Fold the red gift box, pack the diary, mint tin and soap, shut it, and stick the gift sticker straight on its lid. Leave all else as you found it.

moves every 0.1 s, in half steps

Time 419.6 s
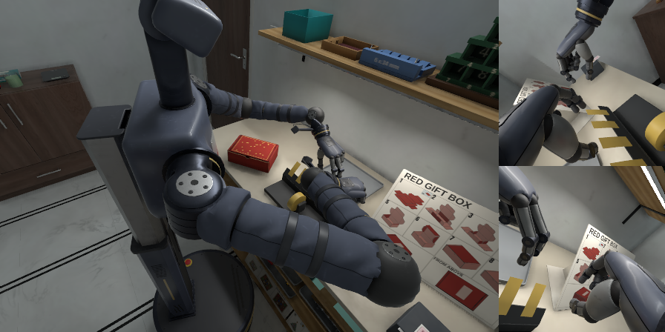C542 R591652375537593509590462521017t515525624i515569625m506543575r490540567l479539560e559593290 L582656410512595471462531587060t515490624i524416625m506415625r490460566l479460559e500630485

B500500451
L498500502 B500500459
R498498502 B500500467
R499498504 B500500476
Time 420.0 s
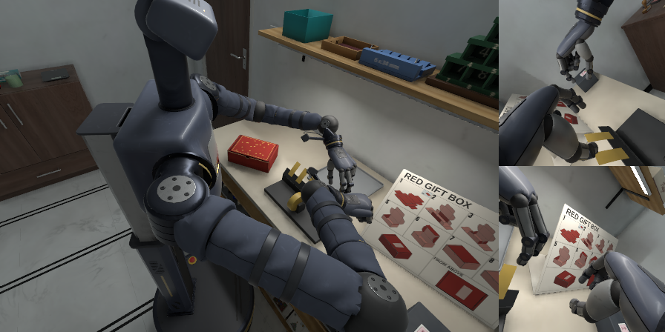C542 R590652359537593504592462510017t515525624i515569625m506543575r490540567l479539560e548593278 L585656394508595470473531591060t515490624i524416625m506415625r490460566l479460559e514630479

B500500485
R501500504 L499500504
hold
hold
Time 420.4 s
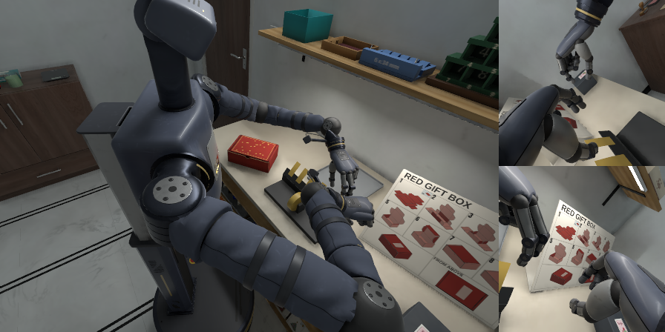C542 R590652357537593504592462509017t515525624i515569625m506543575r490540567l479539560e546594275 L586656393508595470474531592060t515490624i524416625m506415625r490460566l479460559e517630477

hold
R500500498
hold
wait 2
R500500502
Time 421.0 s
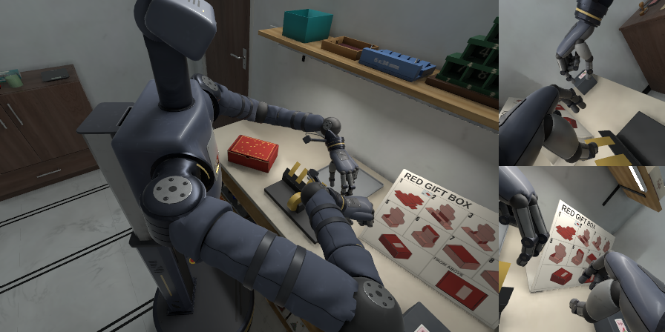C542 R590652357537593504592462509017t515525624i515569625m506543575r490540567l479539560e546594276 L586656393508595470474531592060t515490624i524416625m506415625r490460566l479460559e517630477

R501500506502498502500
R502502512506496501500e498512498
R505504518509494503500e495522497
R508506525513492504500e493532493
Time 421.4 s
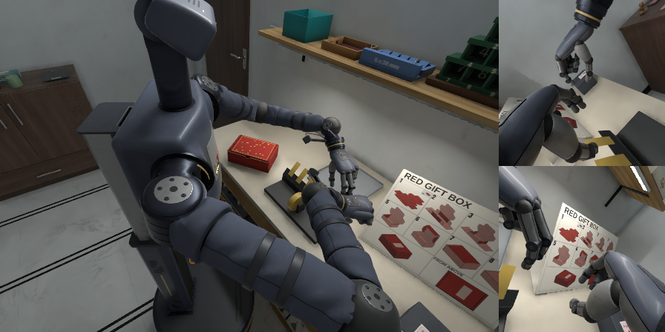C542 R591653359537593507592463510017t515525624i515569625m506543575r490540567l479539560e545596275 L586656393508595470474531592060t515490624i524416625m506415625r490460566l479460559e517630477

R511506531517488504500e488540490
R511504533521486503500e484546486
R517502530523486503500e480552487
R520500527525486502500e473562482
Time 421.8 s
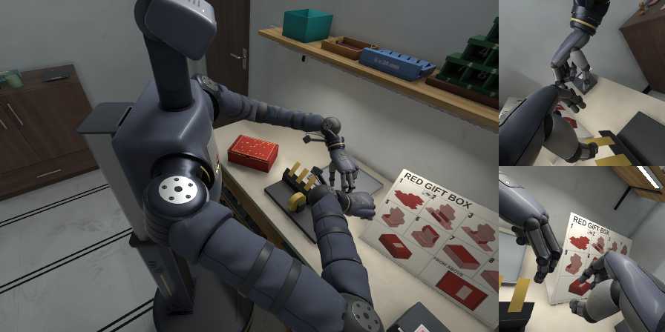C542 R593654367533592521592464513017t515525624i515569625m506543575r490540567l479539560e542605273 L586656393508595470474531592060t515490624i524416625m506415625r490460566l479460559e517630477

R527500518526486498500e469562482
R531498507526486496500e463564481
R538498494527488492500e454568478
R541500478527490490500e448568477
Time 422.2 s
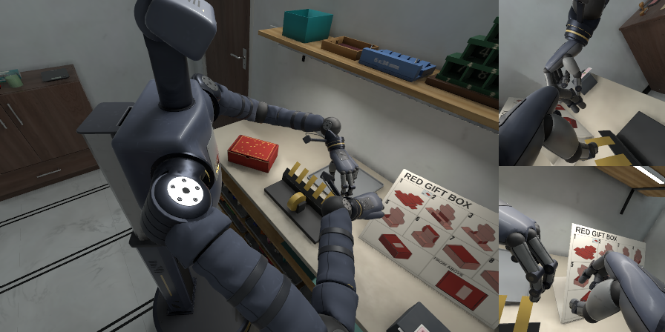C542 R600653370531585543590460516017t515525624i515569625m506543575r490540567l479539560e535619269 L586656393508595470474531591060t515490624i524416625m506415625r490460566l479460559e517630477

R542504457524492486500e442564476
R541508437520494483500e436560475
R539514421517498479500e429558474
R534520404513500478500e425552475
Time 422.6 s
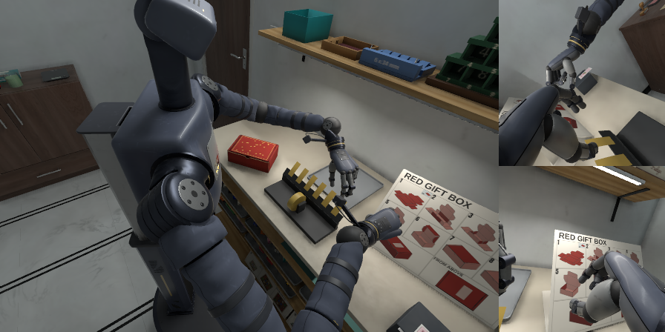C542 R609654358537573557584447513017t515525624i515569625m506543575r490540567l479539560e522631264 L586656393508595470474531591060t515490624i524416625m506415625r490460566l479460559e517630477

R526526389509502476500e423546475
R516530376502504475500e422538475
R503534370498504476500
R492532366495504477500
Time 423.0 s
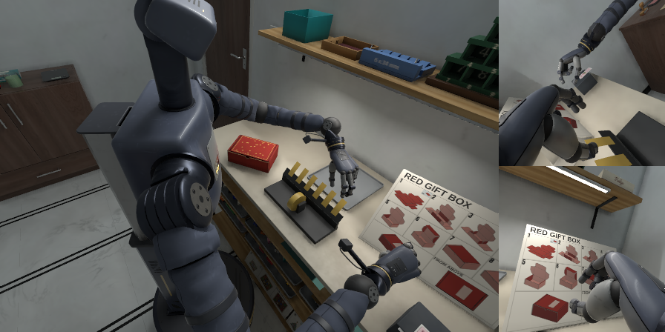C542 R613660333550564558574433510017t515525624i515569625m506543575r490540567l479539560e506638258 L586656393508595470474531592060t515490624i524416625m506415625r490460566l479460559e517630477

R482532367491502477500
R475530370489502477500
R467528375487502478500
R461524385485502480500
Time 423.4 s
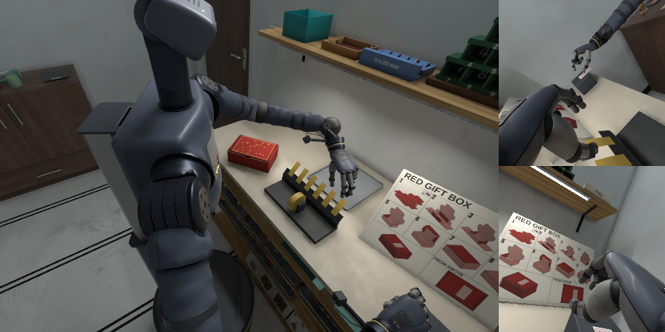C542 R608666305561560551562423515017t515525624i515569625m506543575r490540567l479539560e490641254 L586656393508595470474531592060t515490624i524416625m506415625r490460566l479460559e517630477

R458518397485502484500
R459514411486500486500
R462510423486500488500
R466508434488500490500
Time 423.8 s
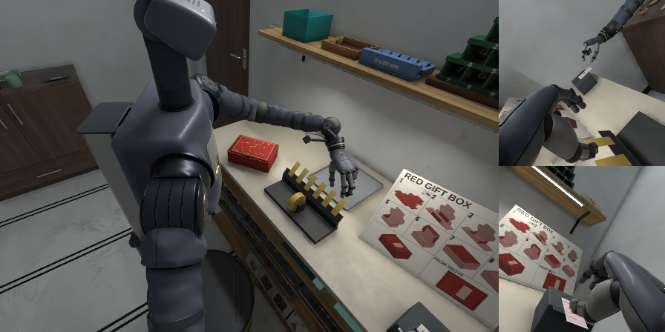C542 R600669284568558544553419524017t515525624i515569625m506543575r490540567l479539560e480639250 L586656393508595470474531592060t515490624i524416625m506415625r490460566l479460559e517630477

R472506450491498493500
R478504463493498495500
R487500478495500497500
R493500491498500498500
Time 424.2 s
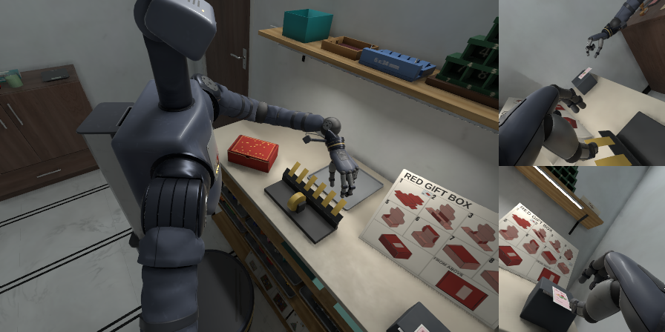C542 R595670276570557542550418529017t515525624i515569625m506543575r490540567l479539560e476637249 L586656393508595470474531592060t515490624i524416625m506415625r490460566l479460559e517630477

R498500498
hold
hold
hold
R513524504
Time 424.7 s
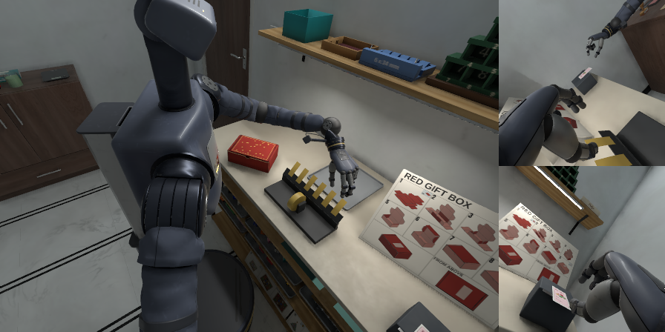C542 R595670275571557542549418529017t515525624i515569625m506543575r490540567l479539560e476637249 L586656393508595470474531592060t515490624i524416625m506415625r490460566l479460559e517630477

R527546508500498500500
R536556511
R536552513500498500500
R537538517
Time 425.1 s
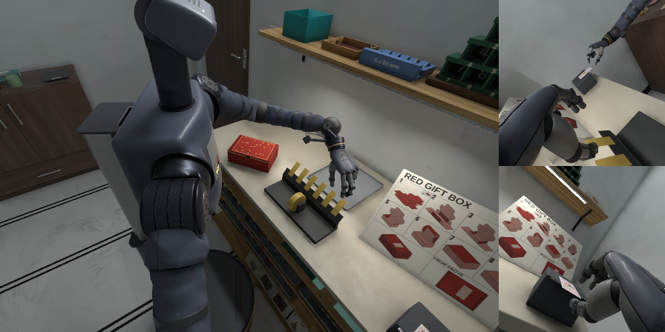C542 R601681277570557543549418529017t515525624i515569625m506543575r490540567l479539560e486643255 L586656393508595470474531592060t515490624i524416625m506415625r490460566l479460559e517630477

R537520521498498500500
R531508520
R525502517
R514500510
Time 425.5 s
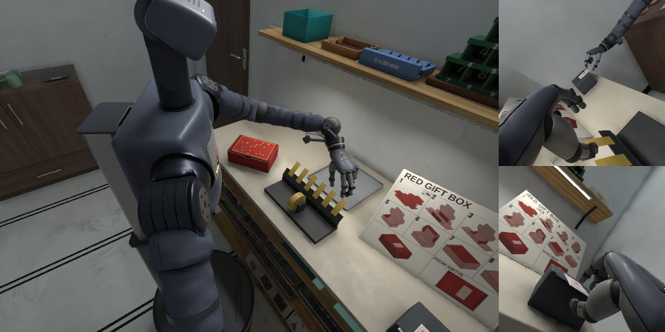C542 R608683281570557543549418531017t515525624i515569625m506543575r490540567l479539560e493645259 L586656393508595470474531592060t515490624i524416625m506415625r490460566l479460559e517630477

hold
R500498498
R500498498
Rt500504500i500496500
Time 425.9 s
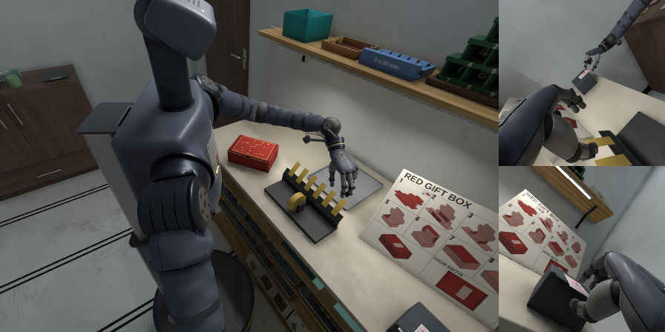C542 R609683281570558543549418531017t515525624i515569625m506543575r490540567l479539560e494645259 L586656393508595470474531592060t515490624i524416625m506415625r490460566l479460559e517630477

Rt500505500
Rt500505500i500496500
Rt500504500i500495500
Rt500504500
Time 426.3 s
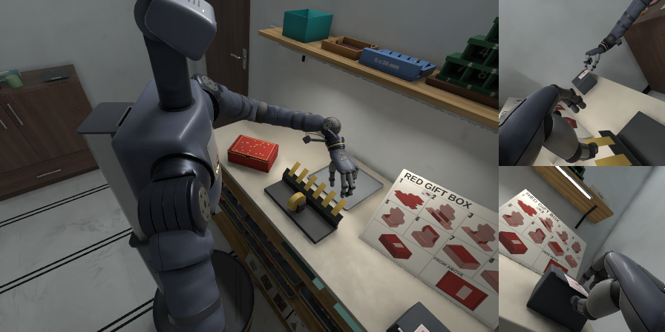C542 R609683281570558543549418531009t515530624i515565625m506543574r490540567l479539560e494645259 L586656393508595470474531592060t515490624i524416625m506415625r490460566l479460559e517630477

Rt500504500i500495500
Rt500504500i500495500
Rt500504500i500495500
Rt500504500i501495500
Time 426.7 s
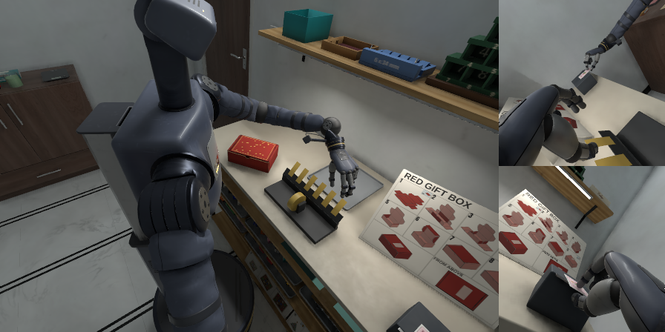C542 R609683282570558543549418531001t515535624i516559626m506543574r490540567l479539560e494645259 L586656393508595470474531592060t515490624i524416625m506415625r490460566l479460559e517630477

Rt500504500i501495500
Rt500504500i500499500
Rt500501500i500498500
Rt501510496i502488495m500500498r500500498l500500499
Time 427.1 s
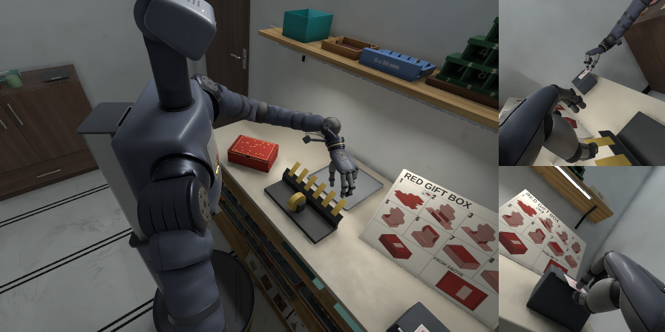C542 R609683281570557543549418531000t515538625i516557626m506543574r490540567l479539560e494645259 L586656393508595470474531592060t515490624i524416625m506415625r490460566l479460559e517630477

Rt502519492i504477490m500500497r500500497l500500497
Rt503526488i506471485m500500497l501500497
Rt502522490m500500497r500500497
Rm500500497r500500497l501501498
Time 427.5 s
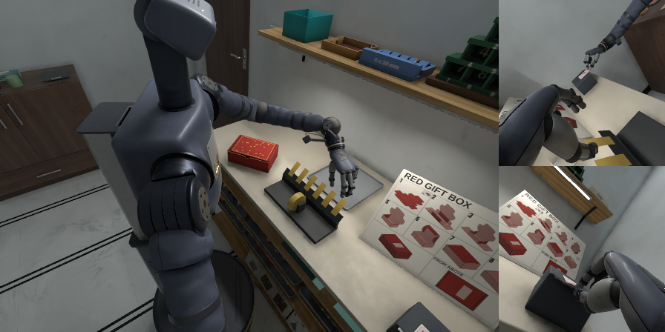C542 R609683282570557543548418530000t515543623i516555625m506543571r490540563l479539557e494645259 L586656393508595470474531591060t515490624i524416625m506415625r490460566l479460559e517630477

Rm500500497r500500497l500500498
Rm500500497r500500497l500500498
Rm500500497r500500497l500500498
R500496500t503520490m500500497l500501498
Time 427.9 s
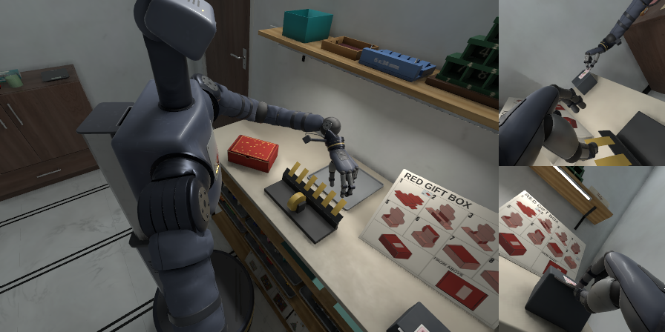C542 R609682282570557543548418530000t515543623i516554625m506544568r490540560l479539555e494645259 L586656393508595470474531591060t515490624i524416625m506415625r490460566l479460559e517630477

R502486502m500500497r500501497l500501498
R505476503
R507470505m500501498l500501498
R509464505m500501498r499501499
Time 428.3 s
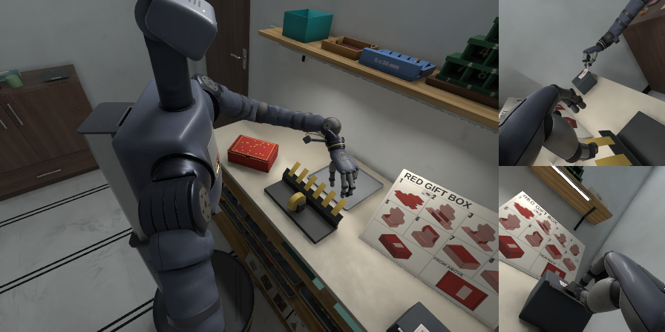C542 R610679282570557543549418530000t516544622i516553625m506544565r490541557l479541552e493643257 L586656393508595470474531592060t515490624i524416625m506415625r490460566l479460559e517630477

R511462506
R516462510
R518460512t502518492r500502499
R516456512
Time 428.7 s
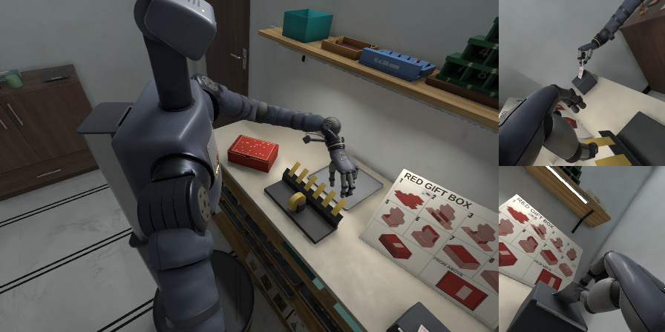C542 R613670284569558543549418531000t515544622i516553625m506545563r490542556l478541551e494640255 L586656393508595470474531592060t515490624i524416625m506415625r490460566l479460559e517630477

R514450510e502486490
R509444507
R507444505
R504464501
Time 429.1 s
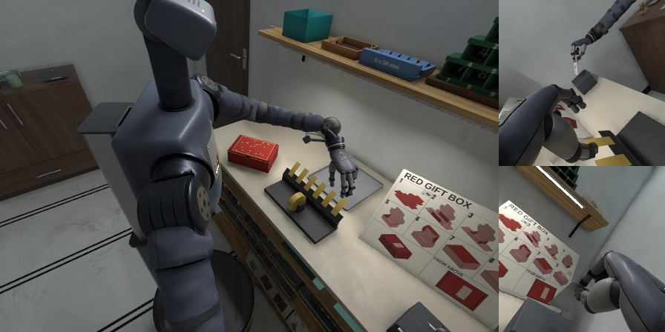C542 R615660286570558543549418531000t515544622i517553625m506545563r490543556l478541551e495636252 L586656393508595470474531592060t515490624i524416625m506415625r490460566l479460559e517630477

hold
R500500500
hold
hold
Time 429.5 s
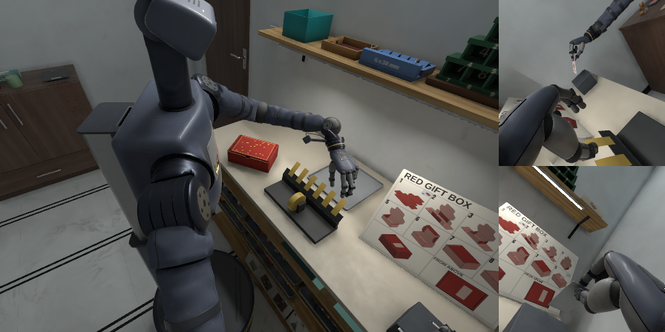C542 R616657286569558543549418531000t515544622i517553625m506545563r490543556l478541551e495635251 L586656393508595470474531592060t515490624i524416625m506415625r490460566l479460559e517630477

R501500506
R505500523
R513500547502500500500
R516502570
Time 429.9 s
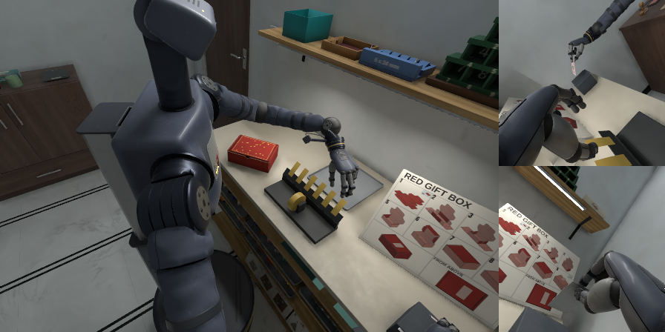C542 R617657289570557543549418530000t515544622i517553625m506545563r490543556l478541551e496637253 L586656393508595470474531592060t515490624i524416625m506415625r490460566l479460559e517630477

R518502592500502502500
R516496611500502502500
R510490624502504502500e523536545
R501486627502504502500e518540550
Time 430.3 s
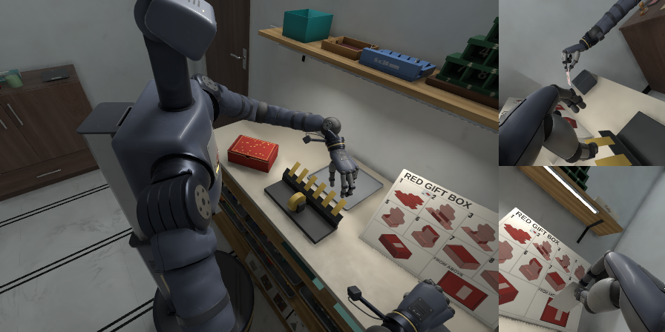C542 R621657313570558543550418529000t515544622i517553625m506545563r490543556l478541551e501643260 L586656393508595470474531592060t515490624i524416625m506415625r490460566l479460559e517630477

R491484617502506502500
R485480605502506500500
R480478594502506500500e524496511
R476478580502506500500e533474493
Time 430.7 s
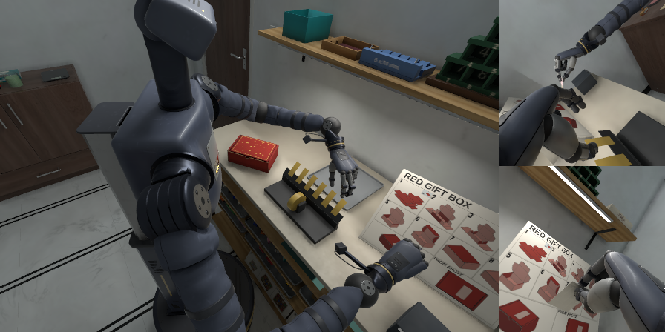C542 R618653336571558541552418525000t515544622i517553625m506545563r490543556l478541551e506646266 L586656393508595470474531592060t515490624i524416625m506415625r490460566l479460559e517630477

R475478562502506500500e538460482
R475482550502504502500e540456482
R474482544502504502500t504518492i506474486e542454484
R472480543502504500500e543452488
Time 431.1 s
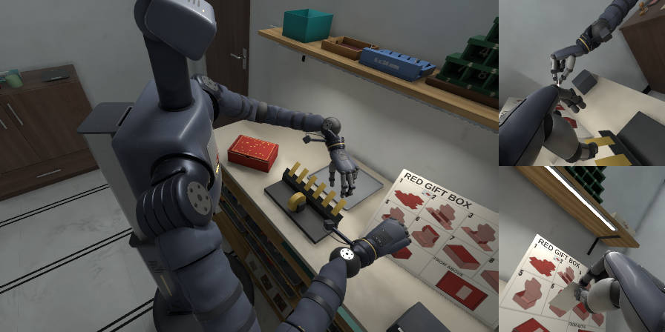C542 R613649348572557539553418522000t515544622i517552625m506545563r490543556l478541551e514637263 L586656393508595470474531592060t515490624i524416625m506415625r490460566l479460559e517630477

R468480541500506500500e544452494
R463478540500506502500e542452498
R461478536500506502500e541454502
R458476530502508502500e539456504
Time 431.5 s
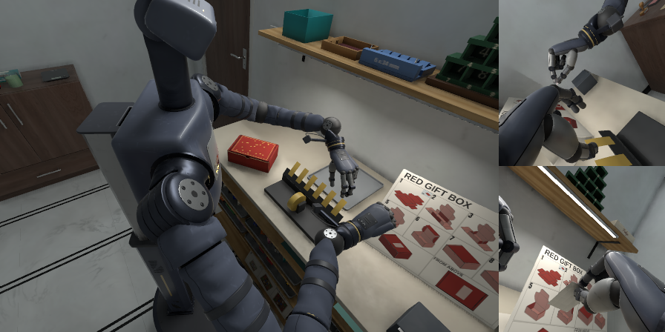C542 R605644357574557536554418518000t515543622i517552625m506545563r490543556l478541551e523627262 L586656393508595470474531592060t515490624i524416625m506415625r490460566l479460559e517629477

R457476525502508502500e537456505
R456476519500506502500e533458505
R458478514500506500500e529460506
R461480508500506500500e525464506
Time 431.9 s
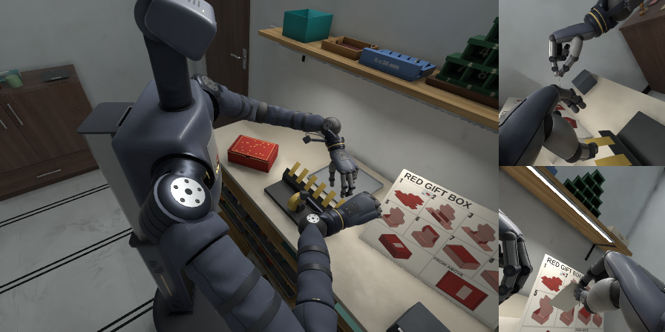C542 R597640360575557533556418515000t516543622i517552625m506545563r490543556l478541551e530619263 L586656393508595470474531592060t515490624i524416625m506415625r490460566l479460559e517630477

R468482505502506502500e521468505
R474486502e515476504
R482490501500502500500e510482502
R490494499e506490501
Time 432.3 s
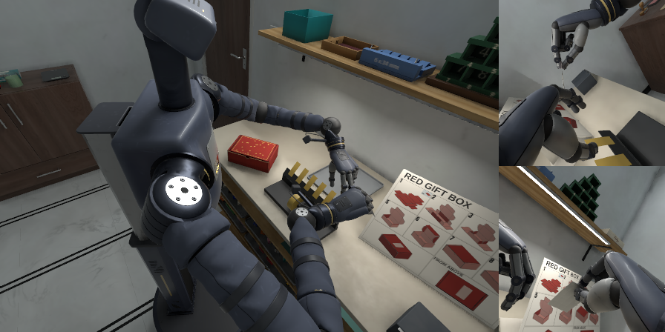C542 R591636361576557531556418512000t516543622i517552625m506545563r490543556l478541551e533613264 L586656393508595470474531592060t515490624i524416625m506415625r490460566l479460559e517630477

R496496501
hold
hold
B500500502
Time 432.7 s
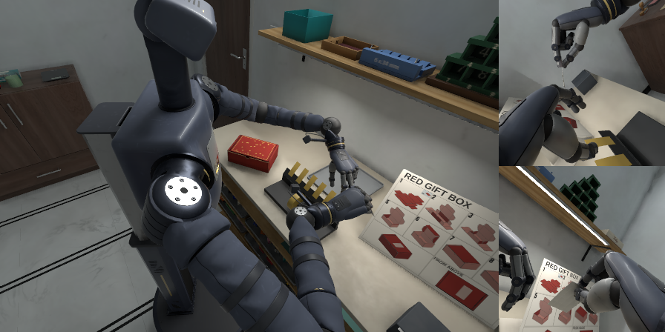C542 R590636361576557531556418512000t516543622i517552625m506545563r490543556l478541551e533613264 L586656393508595470474531592060t515490624i524416625m506415625r490460566l479460559e517630477

B500500510
B500500522
B500500535
R499500504 L499500504 B500500546
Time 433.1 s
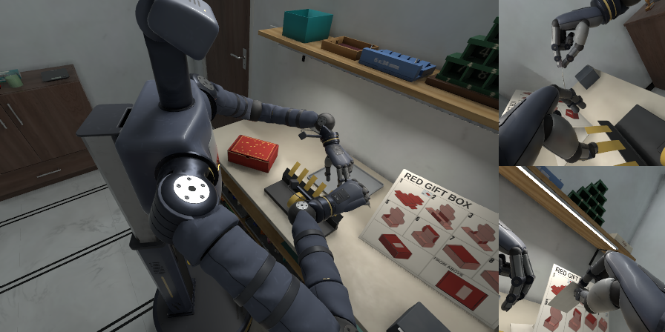C542 R590636371574557536555418516000t516543622i517552625m506545563r490543556l478541551e539613269 L584656402510595471467531589060t515490624i524416625m506415625r490460566l479460559e510630481

R499500506 B500500555
L499500504 B500500563
B500500569
B500500574
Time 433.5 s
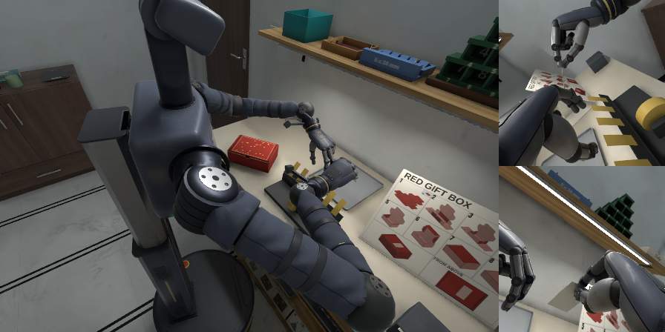C542 R588636398566557550551418526000t516543622i517552625m506545563r490543556l478541551e556613286 L575656427515595473451531582060t515490624i524416625m506415625r490460566l479460559e489630490

B500500578
B500500580
B500500580
B500500578
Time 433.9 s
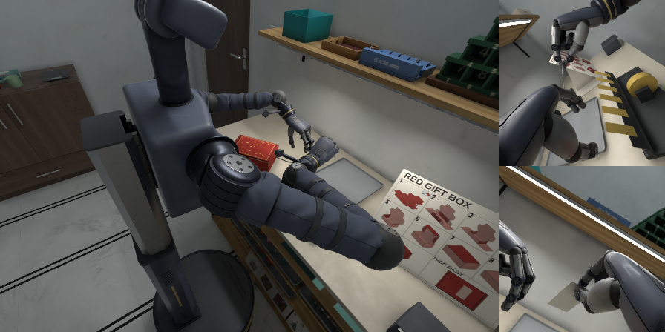C542 R577636429552557563544418538000t516543622i517552625m506545563r490543556l478541551e573613313 L558656455521595477433531568060t515490624i524416625m506415625r490460566l479460559e460630495

B500500574
B500500568
B500500561
B500500553
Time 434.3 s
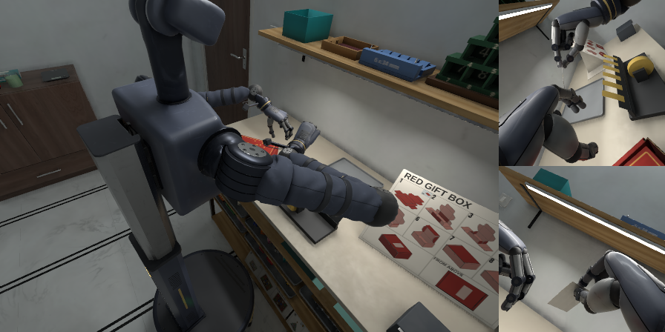C542 R563636452539557572535418545000t516543622i517552625m506545563r490543556l478541551e582613339 L539656474525595482421531553060t515490624i524416625m506415625r490460566l479460559e435630494

B500500543
B500500532
R502500498 L502500498 B500500521
B500500510
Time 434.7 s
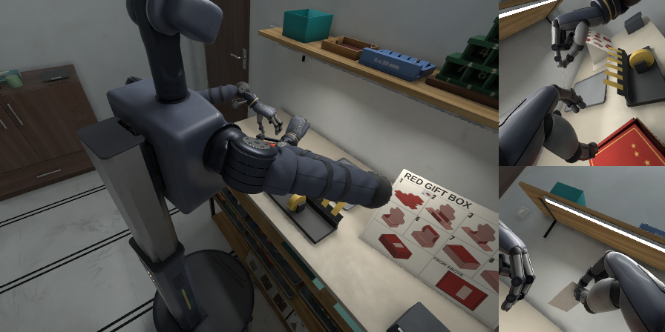C542 R556636461532557575531418548000t516543622i517552625m506545563r490543556l478541551e584613352 L530656481527595484417531546060t515490624i524416625m506415625r490460566l479460559e422630491

R503500495 L504500497
hold
Ri506474485
hold
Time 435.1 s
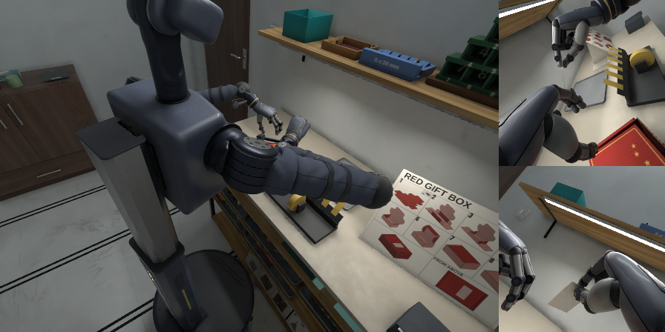C542 R556636461532557576531418548000t516543623i517552625m506545563r490543556l478541551e584613352 L530656480527595484417531546060t515490624i524416625m506415625r490460566l479460559e422630491

hold
R466514517 L480504513503490508500t500492500i500508500m500508500
R435530536 L459510526507482517500t500488500i500512500m500512500
R418536545e464548586 L449514536507478521500t500488500i500512500m500512500
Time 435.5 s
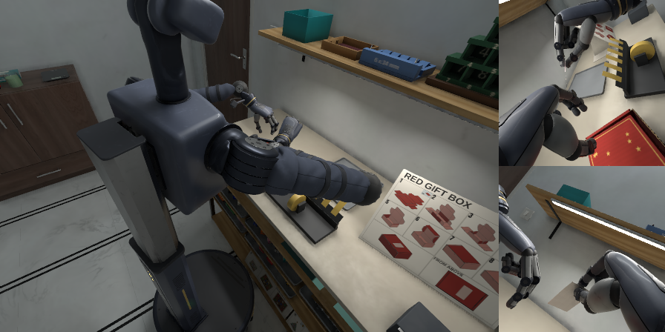C542 R547640466532557576531418548000t516543623i517552625m506545563r490543556l478541551e582618359 L525657484520597489411523540042t515482624i524425625m506424625r490460566l479460559e418628492

R416536545e462542583 L449514536507478521500t500490500i500512500m500512500
R419536542500498500500e455542575 L450514534509478521500t500491500i500505500m500505500
R425538539e449544568 L454516531509480519500t500497500i500505500m500505500
R432542534e448542558 L458522529507484517500t500497500i500503500m500504500
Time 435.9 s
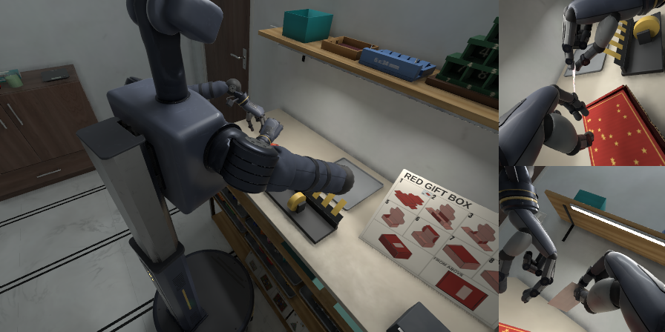C542 R531648475532557576531418548000t516543623i517552625m506545563r490543556l478541551e572627375 L514661492507600497404508526025t515474624i524433625m506433625r490460566l479460559e411624494

R436546532e449540550 L462528528504488514500t500497499m500502499
R446552528e451536540 L465536525503490510500t501486496i499507498m500507497r500500498l500500498
R453554525e454534531 L467540523503494508500t500497499i500502499m500502499r500500499l500501500
R459556522e455532525 L473542520t501491498i499505499m500505499r500500498l500500499
